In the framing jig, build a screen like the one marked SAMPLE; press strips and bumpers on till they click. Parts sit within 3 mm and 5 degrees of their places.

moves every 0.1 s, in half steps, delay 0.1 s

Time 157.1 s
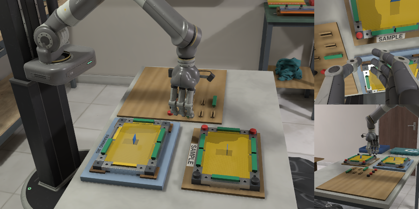C530 R519663530498600496468496405025t500475676i530523678m500523678r470523679e453555593

R547500575500428500500
R547500575500428500500
R547502575500428500500
R547502575500428500500
R546506574501426498500
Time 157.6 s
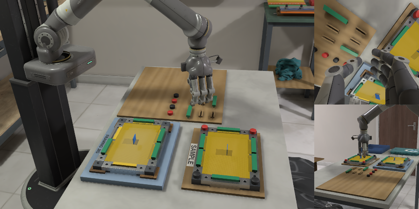C530 R532663551501600495537495407025t500475676i530523678m500523678r470523679e452553598

R546512574501428498500
R546518574498428499500
R546524574498428499500
R544528569501436498500
R537534562501448498500
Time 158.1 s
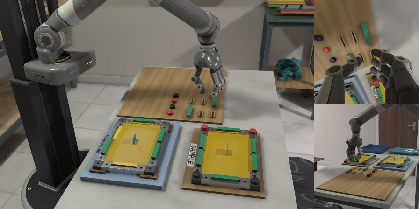C530 R545668572504600497588494453025t500475676i530523678m500523678r470523679e455557600

R532534552501460498500
R527534546501472498500
R520530532501486498500
R514524521
R507516511
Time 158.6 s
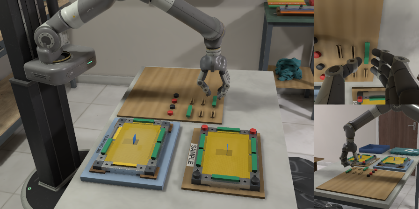C530 R553677584506600499598494480025t500475676i530523678m500523678r470523679e461565602

R502510504
R500506500
R498504499500500500500
hold
hold
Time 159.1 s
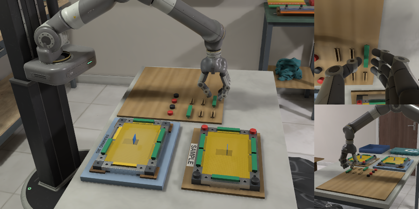C530 R553679585506600499598494479025t500475676i530523678m500523678r470523679e462566602

hold
R500504500
R500510500
R500516500
R500516500
R500516500
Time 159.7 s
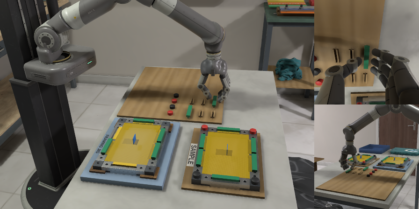C530 R553682585506600499598494479025t500475676i530523678m500523678r470523679e463567602

R500516500t500505499i500496500m500496500r500495499
R500514500t500506499r500494499
R501510498t500506500i500495500m500495500r500494500
R500506500t500505500i500495500m500495500r500495500
R498504499t500504500i500495500m500495500r500496500
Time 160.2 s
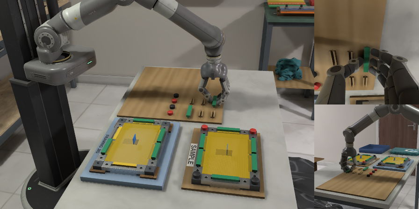C530 R553685585506600499598494479015t500480676i530518678m500518678r470518678e464570602

Rt500499500i500500501m500499500r500499500
Rt500504498i500499499m500499499r500498499
Rt500509496i500497498m500497498r500496498
R500502500t500512495i500494497m500495498r500494498
R500500500t500511496
R500492500
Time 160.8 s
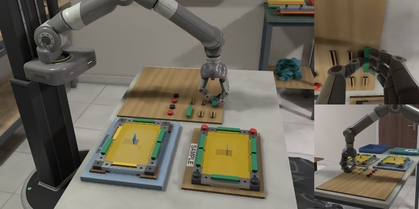C530 R553686585506600499598494479012t500482675i530517678m500517677r470516678e464570602

R500484500
R500474500
R498466499
R490458490500494500500
R481454476500486500500
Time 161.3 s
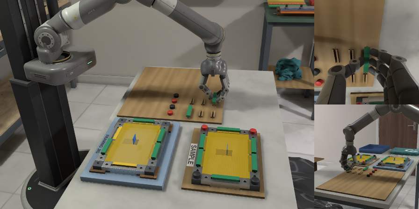C530 R553680585506600499598494479011t500482675i530517678m500517678r470516678e462567602

R468452461500480500500
R458454447500474500500
R447458436500468500500
R437464422502462501500
R427472412502460501500
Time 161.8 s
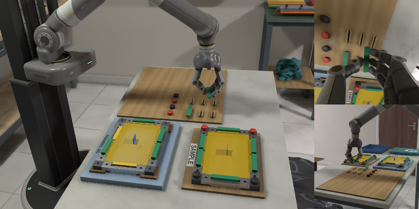C530 R543668573507600500600493501011t500482675i530517678m500517678r470516678e453555595

R422480405500460500500
R421488404500460500500
R422494403500460503500
R420498401500460503500
R421500404500460500500
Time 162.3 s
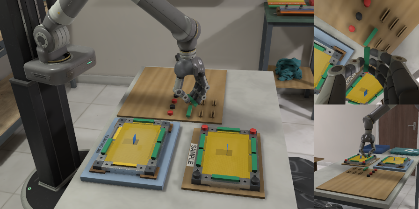C530 R522663548506600502592493539011t500482675i530517678m500517678r470516678e439546580

R419500403500460500500
R421498404502462501500
R422500405502462501500e463502457
R422500403500460500500
R422500403500460500500
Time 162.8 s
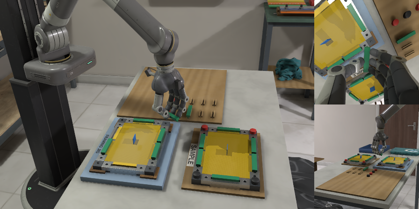C530 R500663521505600505571493570011t500482675i530517678m500517678r470516678e427544566

R419502403500460500500
R421506404500460500500
R422510405499460502500
R428518411500466500500
R434526420500472500500
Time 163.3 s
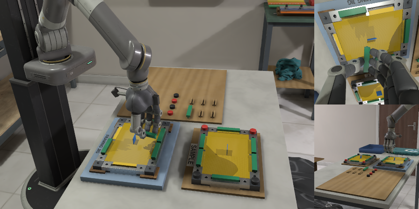C530 R478664494503600507539493592011t500482675i530517678m500517678r470516678e416548552

R443530430500478500500
R455530445500484500500
R466528459
R477524471497498500500
R489516486
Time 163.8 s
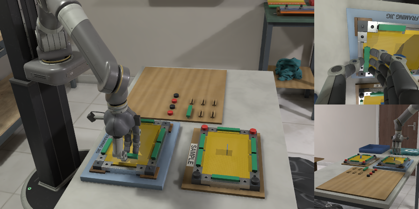C530 R464672476501600508521492597011t500482675i530517678m500517678r470516678e410557541

R497510497
R502506501
R502506501
hold
hold
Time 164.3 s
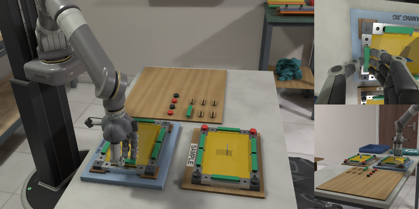C530 R462675474501600507521493597011t500482675i530517678m500517678r470516678e410559539

hold
R500500500
R498502499500498497500
R498506499
R500508500t500509497m500495498r500493497
R502510501
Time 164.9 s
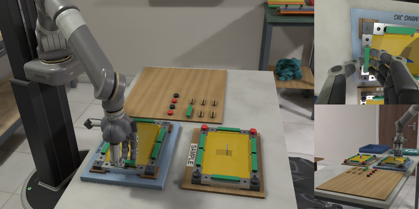C530 R462676474502600507520493598011t500482675i530517678m500517678r470516678e410559539

R500508500
R500506500
R500504500
R500504500
hold
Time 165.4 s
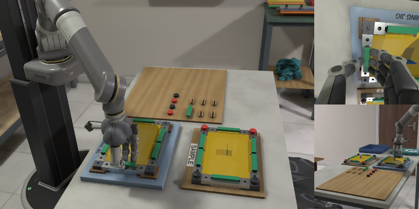C530 R462678474502600507520493598011t500481675i530517678m500516677r470515677e410560538

hold
hold
Rt500505498i500497499m500498499r500497499
R500500500t500501500i500499500m500499500r500499500
Rt500498500i500502500m500502500r500502500
R500498500t500497500i500503500m500503500r500503500
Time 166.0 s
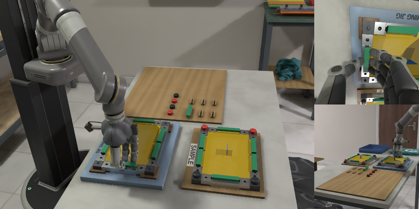C530 R462678474503600507520493598012t500481675i530517678m500517677r470516678e410560538

R500492500t500497500i500504500m500503500r500503500
R500488500497500500500
R498484499496500502500t500498500m500502500r500503500
R498484496496500502500t500498500i500501500
R499488489496500502500m500502500r500502500
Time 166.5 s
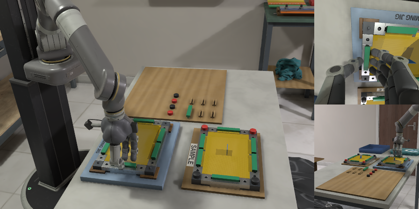C530 R462676474502600505520495598019t500478676i530521678m500520678r470520678e410558540

R495494483496500502500i500501500
R495500483496500502500
R496504486
R498506490
R499510494
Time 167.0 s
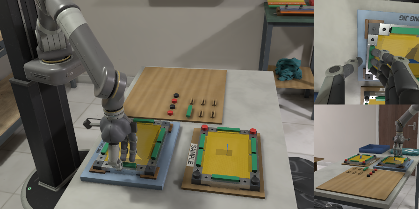C530 R461675470501600502520498598022t500476676i530522678m500522678r470521678e410558540

R498512499
R500514500
R500520500m500500501r500501501
R500526500m500501501
R500528500i500501501
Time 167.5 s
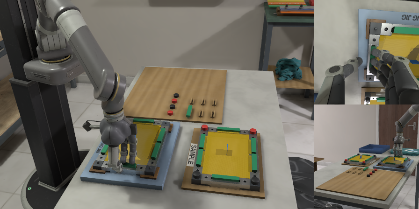C530 R461676469501600502520498598022t500476676i530521677m500521677r470521677e411560539

R500528500i500501502r500502502
Rm500502502r500503502
Ri500502502
Rm500503502r500504502
Ri500503502
Rr500505502
R498520499i500503503m500504503
R498512499i500504503r500505503
R500500500
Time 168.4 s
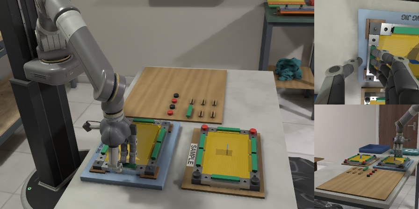C530 R461676470501600503520497598022t500476676i530521678m500521678r470521677e411560538

R500486503497502500500t500499500i500504502m500505502r500505502
R509468515498508499500m500504501
R517454527500516500500i500500499m500500499r500500499
R527458540500524500500t500499500i500498498m500498498r500498498
R537466553500532500500r500497498
